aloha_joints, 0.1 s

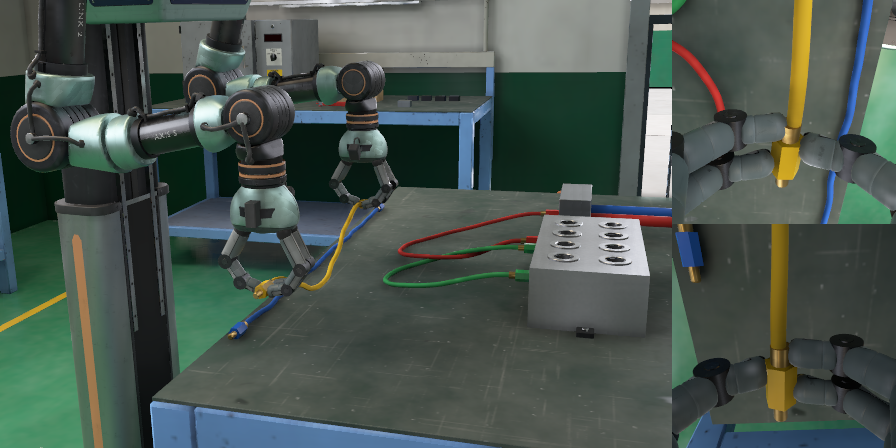R joints -16 2 118 2 -101 -5, 323 -253 911, 0 1 -100, 99 10 0, 10, tips 0 -16 130, 12 10 129, -12 11 129. L joints -27 4 126 4 -98 9, 266 244 916, 1 1 -100, -99 -11 -1, 9, tips 0 17 130, 12 -6 132, -12 -13 130. Torso joints 880. Base. Camera 801 -1135 1256, -38 89 -24, 92 39 -2
[-0.474, 0.075, 2.193, 0.066, -1.714, 0.151, 0.07, 0.000, 0.017, 0.130, 0.012, -0.006, 0.132, -0.012, -0.013, 0.130, -0.284, 0.041, 2.055, 0.039, -1.771, -0.086, 0.08, 0.000, -0.016, 0.130, 0.012, 0.010, 0.129, -0.012, 0.011, 0.129, 0.880, 0.000, 0.000, 0.000]

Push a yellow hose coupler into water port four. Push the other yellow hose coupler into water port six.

[-0.474, 0.105, 2.188, 0.097, -1.708, 0.168, 0.00, 0.000, 0.012, 0.128, 0.012, 0.000, 0.129, -0.012, -0.011, 0.129, -0.282, 0.017, 2.058, 0.010, -1.776, -0.098, 0.00, 0.000, -0.002, 0.122, 0.012, 0.000, 0.125, -0.012, 0.001, 0.125, 0.880, 0.013, 0.043, 0.026]
